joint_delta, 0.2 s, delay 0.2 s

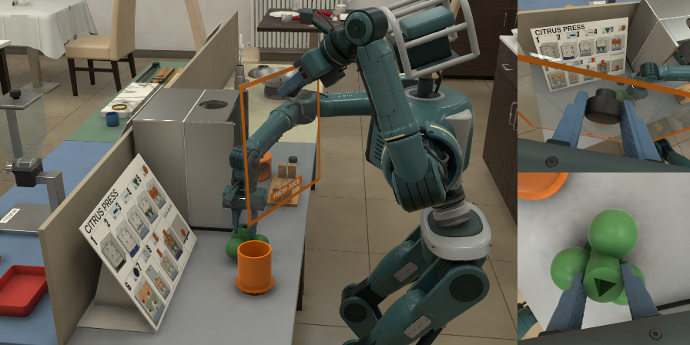R joints 91 -11 -105 57 -81 78 -19, 482 115 841, 0 0 -100, 100 -6 0, 37. L joints 150 75 -82 91 -65 105 3, 343 388 1325, 65 -36 -67, -48 -88 -1, 35. Torso joints 330. Base. Camera 252 1577 1685, 12 -90 -41, -99 -13 -1

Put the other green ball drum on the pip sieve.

R582527492634444477607463 L501500501500500500501465 B500500500
